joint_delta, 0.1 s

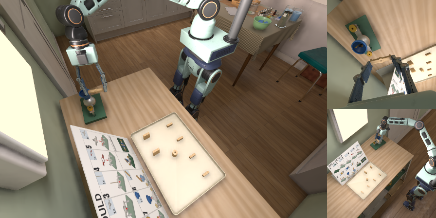R joints 28 67 62 63 -43 66 -54, 694 72 192, 10 28 -95, -97 25 -2, 69. Torso joints 454. Base. Camera 698 635 695, -33 -49 -80, -85 53 3

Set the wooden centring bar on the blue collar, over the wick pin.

R469545505343502589356491 B500500500
